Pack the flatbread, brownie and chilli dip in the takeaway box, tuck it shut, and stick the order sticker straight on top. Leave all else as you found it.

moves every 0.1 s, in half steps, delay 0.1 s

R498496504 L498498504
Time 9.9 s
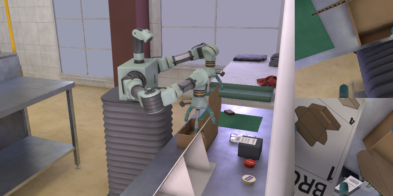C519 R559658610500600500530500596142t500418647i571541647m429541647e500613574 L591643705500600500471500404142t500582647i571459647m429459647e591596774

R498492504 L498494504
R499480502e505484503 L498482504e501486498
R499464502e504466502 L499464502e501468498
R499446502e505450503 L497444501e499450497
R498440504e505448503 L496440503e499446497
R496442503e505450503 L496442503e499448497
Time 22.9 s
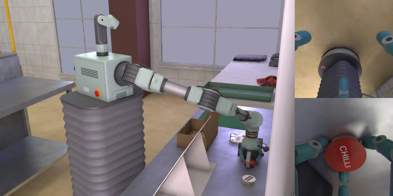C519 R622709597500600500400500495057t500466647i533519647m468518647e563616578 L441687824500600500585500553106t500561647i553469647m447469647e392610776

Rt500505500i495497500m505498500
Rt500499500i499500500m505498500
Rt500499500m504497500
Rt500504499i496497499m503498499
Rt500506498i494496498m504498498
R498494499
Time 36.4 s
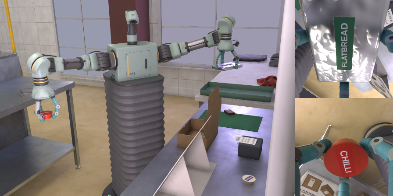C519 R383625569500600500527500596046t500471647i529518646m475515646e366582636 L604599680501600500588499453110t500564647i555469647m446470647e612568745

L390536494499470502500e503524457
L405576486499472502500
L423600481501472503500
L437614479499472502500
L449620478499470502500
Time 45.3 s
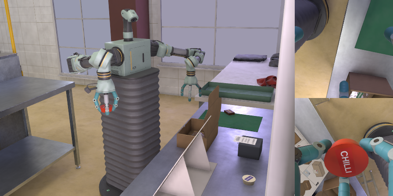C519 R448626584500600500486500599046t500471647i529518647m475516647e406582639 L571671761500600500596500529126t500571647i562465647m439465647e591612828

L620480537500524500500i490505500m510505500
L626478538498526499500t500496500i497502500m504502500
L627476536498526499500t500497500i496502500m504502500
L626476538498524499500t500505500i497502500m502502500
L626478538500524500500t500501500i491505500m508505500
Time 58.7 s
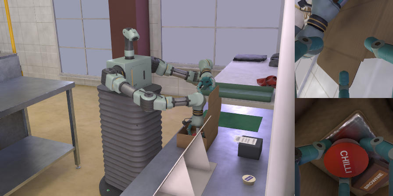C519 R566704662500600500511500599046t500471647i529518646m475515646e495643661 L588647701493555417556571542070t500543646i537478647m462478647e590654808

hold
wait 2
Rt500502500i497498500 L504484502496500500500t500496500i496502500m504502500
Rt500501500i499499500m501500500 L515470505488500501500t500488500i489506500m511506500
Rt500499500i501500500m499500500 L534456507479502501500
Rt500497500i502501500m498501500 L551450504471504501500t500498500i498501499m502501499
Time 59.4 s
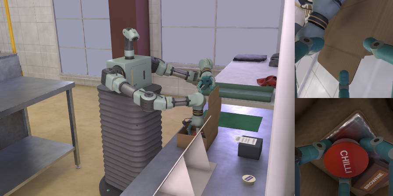C519 R566704662500600500511500599046t500471647i530518646m475515646e495643661 L589645701493552415556573540063t500539647i534480647m466480647e590654809

Rt500496500i503502500m497502500 L567460494464504501500t500497500i496503499m505503499
Rt500495500i505503500m496502500 L574474484462504500500t500497500i497502500m503502500
Rt500484500i513507501m489506501 L565490480469502501500t500496499i495503499m505503499
Rt500482500i515508501m488506501 L546500482476500500500t500497499
Rt500482499i516508500m487507500 L523502489487500500500t500499500i499501500m501501500
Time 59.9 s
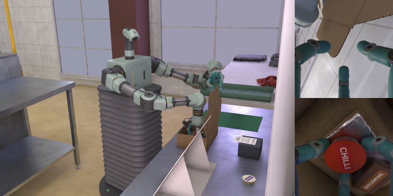C519 R566704662500600499511501599056t500465647i533520646m470518646e495643661 L604637699490530405556581519044t500530646i526485646m474485646e587660808

R496500500t500496500i513507500m489506500 Lt500498500i498501500m502501500
R495490502500492500500t500502500i510505500m491505500 Lt500500501i500500501m501500500
R495478502498482499500t500505501 Lt500498500i497501500m503502500
R494460504496470498500t500503500i498499500m498500500 Lt500500501i501499501m499500501
R493448506497462496500i491495500m504498500
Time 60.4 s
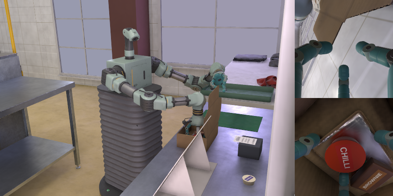C519 R566703662500600499507501600088t500453647i550529646m456526646e495642660 L607637698489524404555582514040t500529646i524486646m476486646e586662807

R490442511497458496500i489494500m505497500 Lt500501500
R490442515496458498500 Lm499499500
R489446523495458497500
R487450527495458497500 L498498499
R483456536496458498500
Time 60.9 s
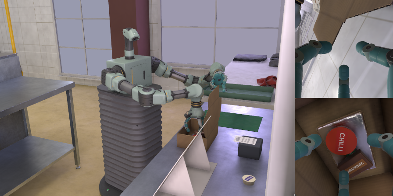C519 R565691665503600496476504597076t500454646i540523646m460523646e493634657 L607637698489524404555582515042t500529646i525485647m475486647e586662807

R481462540496458498500
R479468545496458498500
R477476549496458498500 L496496500
R476482551496458498500
R478486551496458498500
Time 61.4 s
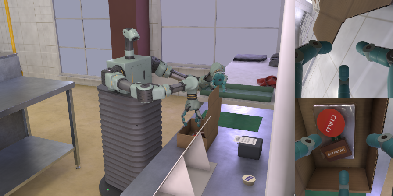C519 R561683674506600494446508584076t500454646i540523646m460523646e491629655 L607637698489524404555582515042t500529646i525485647m475485647e586662807

R477490553497458496500
R477494553497458496500
R475496552496458498500
R476498551496460498500
R480498546496464498500
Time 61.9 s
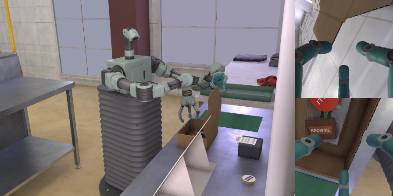C519 R557682686510599494422512561076t500454646i540523646m460523646e490627654 L607637698489524404555582515042t500529646i525485647m475485647e586662807

R483500536497472496500
R490500522498482499500e505510504
hold
R496498503
hold
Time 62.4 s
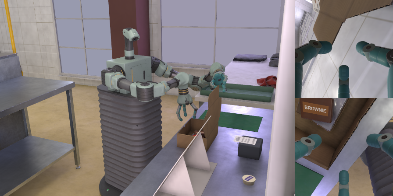C519 R554682693512599494411514544076t500454646i540523646m460523646e491627655 L607637698489524404555582515042t500529646i525485647m475485647e586662807

hold
hold
hold
R495498497 L496496500
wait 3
L496496500
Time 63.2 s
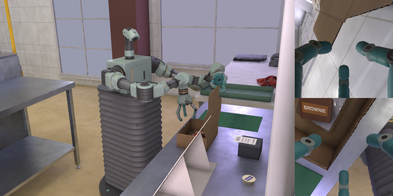C519 R554682693512599494411514544076t500454646i540523646m460523646e491627654 L607637698489524404555582515042t500529646i525485647m475485647e586662807

hold
R497500501t500504500i497498500m504498500
R496512500t500505500i496498500
R496526500i496498500m504498500
R496542500t500505500i496498500m504498500
R497548501t500505500i496498500m504498500
R497548501t500505500i496498500m504498500
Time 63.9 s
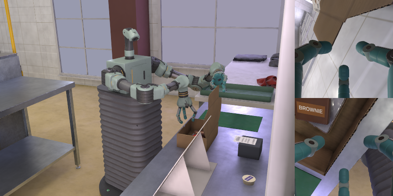C519 R554688693512599494411513544065t500460646i535521646m464521646e491630654 L607637698490524404555582515042t500529646i525485647m475485647e586662807

R497540501t500505500i496498500m504498500
R497522501t500505500i496497500m504498500
R496508500t500505500i496497500m504497500
Rt500505500i496497500m504497500
Rt500505500i496498500m504498500
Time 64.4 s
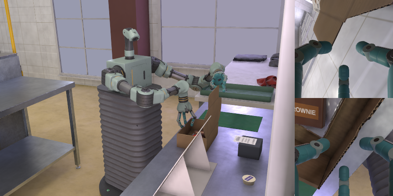C519 R554695693512599494411513544051t500468646i530517646m470518646e490636655 L607637698489524404555582515042t500529646i525485647m475485647e586662807

Rt500505500i496498500m504498500
R498498499t500505500i496498500m504498500
Rt500505500i496498500m504498500
Rt500504500i496498500m504498500 Lt500499500i498501500m502501500
Rt500504500i496498500m504498500 L492496489t500495500i495503500m504503500
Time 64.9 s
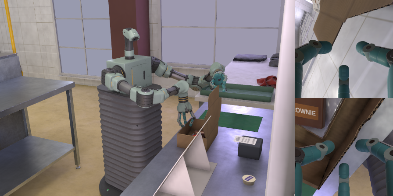C519 R554695693512599494411514544038t500476646i524514646m475514646e490636655 L607637698489524404555582515042t500529646i525485647m475485647e586662807

Rt500504500i496498500m504498500 L483496474
Rt500504500i496498500m504498500 L474496457t500495500i495503500m504503500
Rt500504500i496498500m504497500 L469496448t500495500i495503500m505502500
Rt500504500i496498500m504497500 L471496449t500496500i495503500m505502500
Rt500504500i496497500m504497500 L473496454t500495500i495503500m505502500
